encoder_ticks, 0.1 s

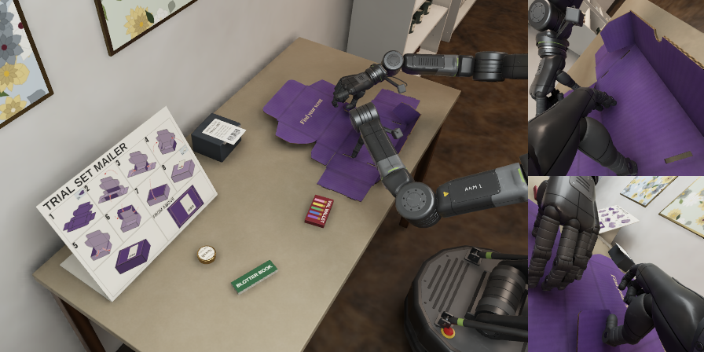R joints 64 18 -57 52 106 -37 -68, 682 -27 44, 35 36 -86, 36 80 48, 28, tips 16 17 107, 16 77 108, 6 44 74, -10 40 66, -22 39 60. L joints 58 24 -53 78 72 -65 -46, 563 57 15, 17 0 -99, -17 98 -3, 96, tips 15 12 122, 21 -101 125, 4 -106 125, -13 -107 122, -28 -104 102. Torso joints 244. Base. Camera 170 1196 1089, 38 -57 -73, -83 -55 0
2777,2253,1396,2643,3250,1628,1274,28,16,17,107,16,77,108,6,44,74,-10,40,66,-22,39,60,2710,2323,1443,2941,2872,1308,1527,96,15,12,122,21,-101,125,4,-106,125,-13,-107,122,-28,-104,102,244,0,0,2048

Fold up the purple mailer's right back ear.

2790,2286,1412,2667,3261,1583,1275,29,16,17,107,16,77,108,6,44,74,-10,40,66,-21,39,60,2698,2323,1441,2930,2873,1318,1514,86,19,7,123,22,-91,127,4,-106,125,-13,-107,122,-28,-104,102,243,0,0,2048
